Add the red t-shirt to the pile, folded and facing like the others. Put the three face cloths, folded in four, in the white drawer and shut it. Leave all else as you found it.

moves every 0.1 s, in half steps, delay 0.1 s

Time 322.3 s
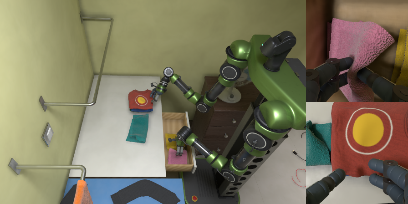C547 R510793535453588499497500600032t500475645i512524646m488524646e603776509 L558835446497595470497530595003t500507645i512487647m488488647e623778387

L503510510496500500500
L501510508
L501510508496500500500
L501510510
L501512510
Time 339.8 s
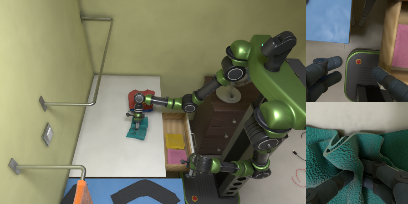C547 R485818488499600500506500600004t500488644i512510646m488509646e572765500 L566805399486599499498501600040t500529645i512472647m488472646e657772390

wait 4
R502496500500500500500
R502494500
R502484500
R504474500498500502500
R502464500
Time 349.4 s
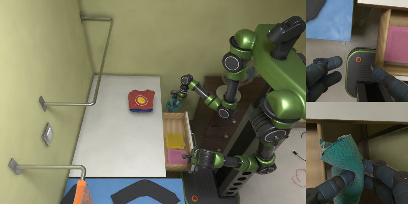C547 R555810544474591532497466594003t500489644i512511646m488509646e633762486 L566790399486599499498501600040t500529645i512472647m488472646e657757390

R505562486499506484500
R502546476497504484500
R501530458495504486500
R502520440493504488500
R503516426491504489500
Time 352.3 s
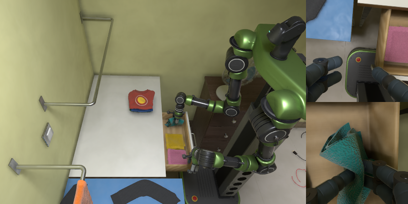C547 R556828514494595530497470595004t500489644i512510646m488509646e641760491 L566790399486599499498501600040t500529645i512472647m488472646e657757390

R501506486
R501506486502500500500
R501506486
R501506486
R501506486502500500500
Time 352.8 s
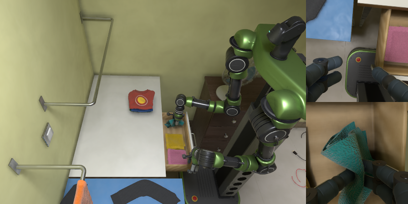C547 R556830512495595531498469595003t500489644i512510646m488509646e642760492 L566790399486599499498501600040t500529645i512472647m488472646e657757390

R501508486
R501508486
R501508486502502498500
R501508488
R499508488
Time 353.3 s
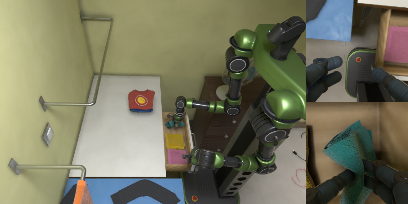C547 R557831509496595532498468595003t500490644i512510646m488510646e643760493 L566790399486599499498501600040t500529645i512472647m488472646e657757390

R499508488502500500500
R501508488
R501510488
R501510490
R501512490502500502500
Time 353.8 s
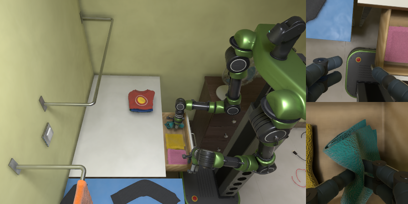C547 R557833507496594533498467594003t500490644i512511646m488510646e643760494 L566790399486599499498501600040t500529645i512472647m488472646e657757390

R501510490
R501512490502500500500
R501512490
R501512490502500500500
R501512492
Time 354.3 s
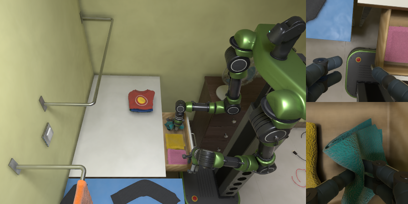C547 R557836505496594535498465594003t500490644i512511646m488510646e643760495 L566790399486599499498501600040t500529645i512472647m488472646e657757390

R501512492
R501512492
R499514492502500500500
R501514492
R500514494
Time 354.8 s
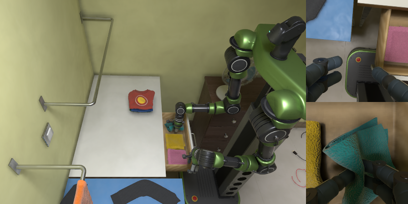C547 R557838503496593536498464593003t500490644i512511646m488510646e643760495 L566790399486599499498501600040t500529645i512472647m488472646e657757390

R500512494
R500514496502500500500
R502514496
R502514496
R502514496
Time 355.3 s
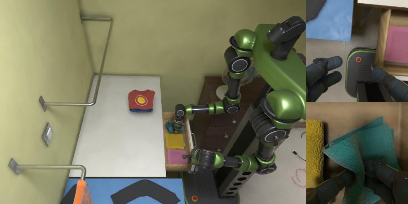C547 R557842502496593537498463593003t500490644i512511646m488510646e642761496 L566790399486599499498501600040t500529645i512472647m488472646e657757390

R500514496
R500514498
R500514498
R502512498
R502510498
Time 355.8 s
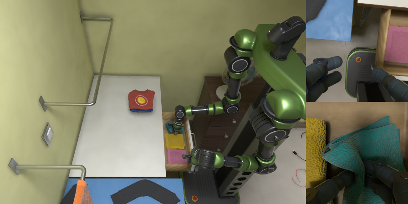C547 R556844502496593537498463593003t500490644i512511646m488510646e641761496 L566790399486599499498501600040t500529645i512472647m488472646e657757390

hold
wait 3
R502498500
R502496498t500523487i500480490m500482490
R502494498502498500500t500505497i500497497m500498497
R502494496t500486501i500513500m500514500
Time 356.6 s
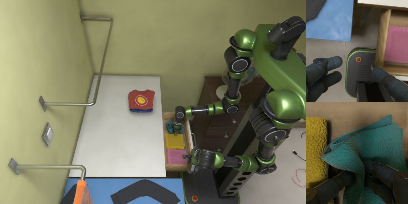C547 R557845501496593537498463593004t500490644i512511646m488510646e641761497 L566790399486599499498501600040t500529645i512472647m488472646e657757390

R502494496t500481502i500517500m500517501
R502492496t500480502i500517501m500517501
R502492496t500490501i500509500m500509500
R502492496t500498500i500502500m500503500
R502494496
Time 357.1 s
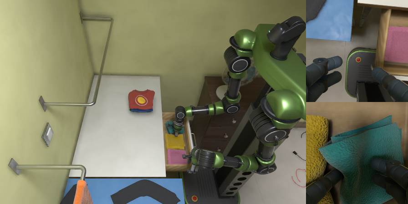C547 R557843500496592538497462592043t500469645i512529646m488529646e641761497 L566790399486599499498501600040t500529645i512472647m488472646e657757390

R500494496m500499500
R500492498
R500492498
R502492498
R502492496
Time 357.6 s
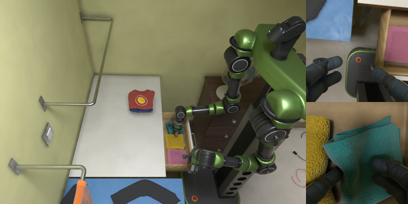C547 R557842500496593538497462593041t500470645i512528646m488528646e642761497 L566790399486599499498501600040t500529645i512472647m488472646e657757390

hold
hold
hold
hold
R502494500498500502500
R502488498
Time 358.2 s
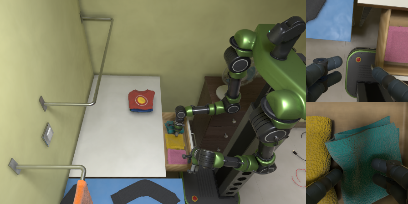C547 R557841499495593538497462593041t500470645i512528646m488528646e642760497 L566790399486599499498501600040t500529645i512472647m488472646e657757390

R504478498496500502500
R504470498494500502500
R504462500492500503500
R502458500492500503500
R502454500492500503500
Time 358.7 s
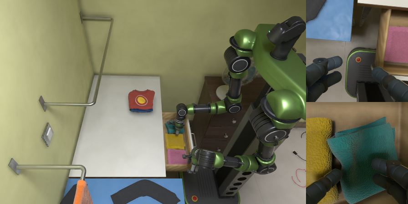C547 R557836499494594534498466594041t500470645i512528646m488528646e644760497 L566790399486599499498501600040t500529645i512472647m488472646e657757390

R500454502492500503500
R502452504492498505500
R500452506492498505500
R501452508494498504500
R499454508494498504500
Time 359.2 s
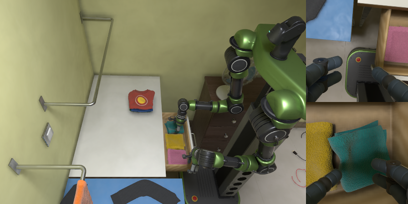C547 R557826500491595528498471596041t500470645i512528646m488528646e648759495 L566790399486599499498501600040t500529645i512472647m488472646e657757390

R497454510492500505500
R497454512492500505500
R495454516492500505500
R495454518494498504500
R495458518494498504500
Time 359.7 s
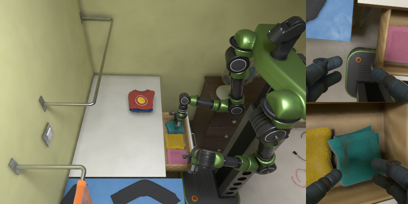C547 R557817502488596523498476597041t500470645i512528646m488528646e648759492 L566790399486599499498501600040t500529645i512472647m488472646e657757390

R495462516494498504500
R495470514
R495478510496500502500
R496486506
hold
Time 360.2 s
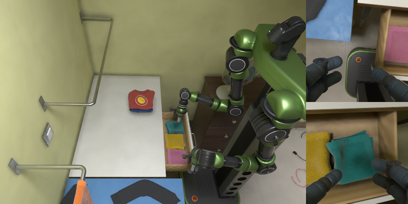C547 R555811505485597520498479598041t500470645i512528646m488528646e647759490 L566790399486599499498501600040t500529645i512472647m488472646e657757390

hold
hold
hold
R500498502 L504502506t500492500i500506500m500508500
R496496502 L509506511t500490500m500510500
R492492505502500502500 L515514521500500502500t500495500i500506500m500505500
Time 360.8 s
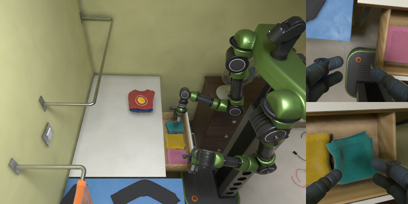C547 R555810505485597520498479598041t500470645i512528646m488528646e646759490 L567791400486599499498501600030t500523646i512476647m488477647e658756389

R490488505 L522520529t500496500i500506500m500505500
R486484507504498502500 L527526538t500497499i500503499m500502499
R485482509 L531528544502500502500t500490497i500507498m500507498
R483482509504500502500 L531530548502500504500t500497499i500503499m500502499
R483482509 L533532548t500494498i500506498m500505499
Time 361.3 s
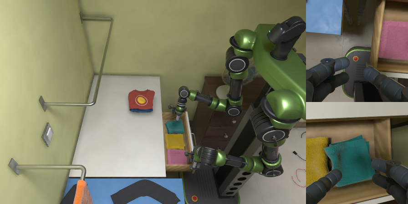C547 R552807507484596522498477597041t500470645i512528646m488528646e644760491 L572796407485599500498500600014t500515644i512483646m488484645e665753383

R483482509504500502500 L533532550t500504502i500499501m500498502
R481480509 L533532550500500502500
R481480511504498504500 L533532550500500502500m500497501
R481480511 L532532550500500504500m500499500
R481480511504498504500 L532532550
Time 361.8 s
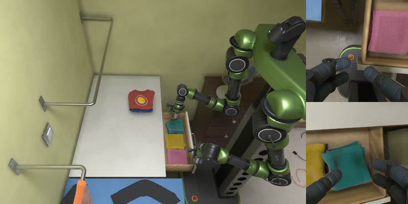C547 R549804508483596524498475597041t500470645i512528646m488528646e640761492 L578802416484599499498500600019t500518646i512483646m488482647e669750372

R481480511 L532532552502500504500
R481480511504500504500 L532532554
R481480513502500506500 L534532556502500504500
R483480513503498508500 L534530558
R483480513503498508500 L534530560500500504500
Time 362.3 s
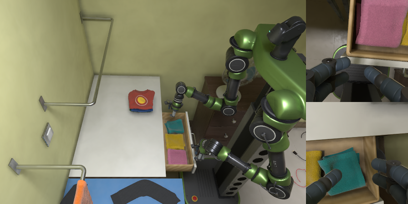C547 R544800511479594526498473596041t500470645i512528646m488528646e637761492 L585809428481598500498500600019t500519646i512483647m488482647e661749354

R483480513504498506500 L534530560
R481480513504498506500 L534530560500500504500
R481480513504498506500 L532530558
R481480513503498508500 L530532554502500504500
R481480513503498508500 L525536546502500504500
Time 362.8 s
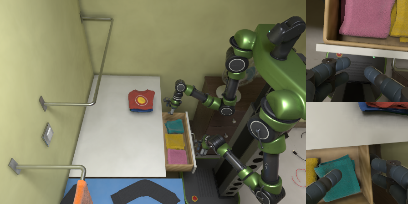C547 R540796514475593528498470595041t500470645i512528646m488528646e634762493 L591815440479598499497500600019t500519646i512483647m488482647e645752348

R481480515503498508500 L521540539
R481480515504498506500 L516544531500500504500
R481482515504498506500 L514550525
R481484513504498506500 L511556521
R483486513504498506500 L509560517
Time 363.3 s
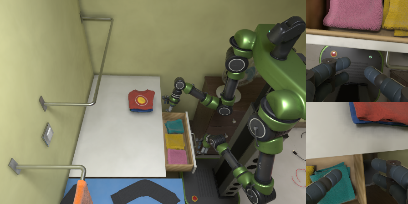C547 R536792517471591530498468595041t500470645i512528646m488528646e631762494 L594824446477597499497500600019t500519646i512483647m488482647e639754349

R485486513504498506500 L507560514500500502500
R487486511502498506500 L505556510
R489490509 L503546508
R490492507502500504500 L502536504
R494496504502500502500 L502522502
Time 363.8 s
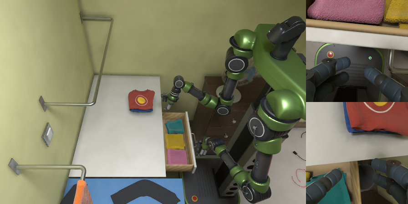C547 R533790519467589531498466594041t500470645i512528646m488528646e629763494 L595835448476597499497500600019t500519646i512483647m488482647e635756353

hold
hold
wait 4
L500500502
hold
hold
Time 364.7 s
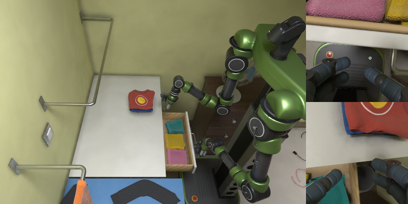C547 R532789519467589532498465594041t500470645i512528646m488528646e628763494 L595837449476597500497500600019t500519646i512483647m488482647e635756353

hold
L498500500
L492500499500500502500
L484502497500500504500
L478502498498502506500
L472502498498502506500
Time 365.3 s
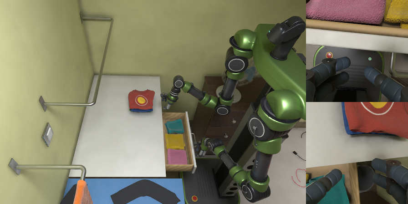C547 R532789519467589532498465594041t500470645i512528646m488528646e628763494 L593837449475597500497500600019t500519646i512483647m488482647e635756354

L466502498499502508500
L464504498499500510500
L458502501499500514500
L456502501499500514500i500498501
R500500500 L456502501499500514500
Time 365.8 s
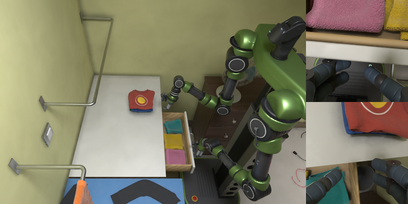C547 R533789519466589532498465594041t500470645i512528646m488528646e628763494 L586838448469595499498501600019t500519646i512483646m488482647e637757357

L456502501499502514500
L456502501497502514500
L456502499497502514500i500498501
L458502499497500514500i500498501
L456502499499500514500i500497501
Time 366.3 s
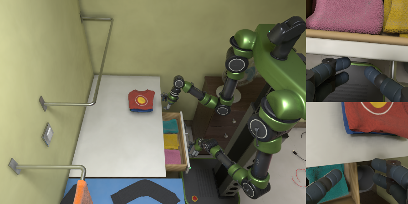C547 R533789519467589532498465594041t500470645i512528646m488528646e628763494 L579838448461592497498502600019t500519646i512483646m488482647e637758359

L456502501499502514500
L456502501499502516500
L456502501497502516500
L456502501497502514500i500496502
L456502499497500514500
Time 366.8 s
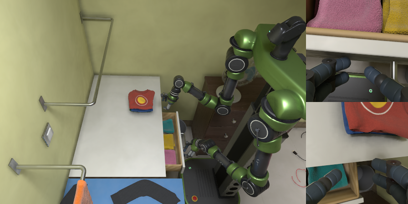C547 R533789519467589532498465594041t500470645i512528646m488528646e628763494 L570839448452588496498503600019t500519646i512483646m488482647e637759363

L456502499499500514500
L456502501499502514500
L456502499499502514500i500495502
L456502499499502514500
L458502499497500514500
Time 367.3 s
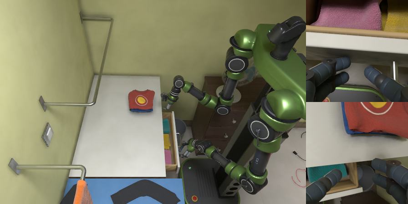C547 R533789519467589532498465594041t500470645i512528646m488528646e628763494 L562839448445584495498504600019t500519646i512483646m488482647e637760366

L456502501497500514500
L456502501497502514500i500494502
L456502501499502514500
L456502499499502512500
L456502499499502512500
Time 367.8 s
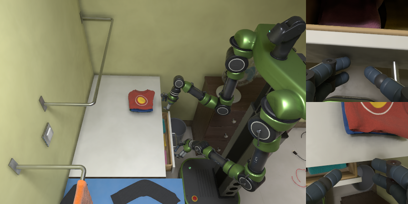C547 R533789519467589532498465594041t500470645i512528646m488528646e628763494 L553840447437578494498505600019t500519646i512483647m488482647e636761370

L456502499497502512500
L458502499497500514500i500494502
L460502501499500514500
L464502500499500512500i500493502
L470502500499502508500
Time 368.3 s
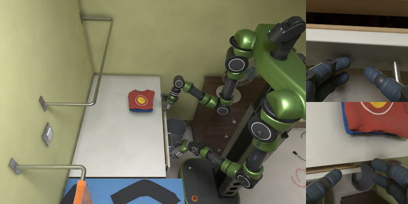C547 R533789519467589532498465594041t500470645i512528646m488528646e628763494 L546840447431572493497507600019t500519646i512483646m488482647e634762374

L476500500498502506500
L484500501
hold
L494500500500500502500i500492502
hold
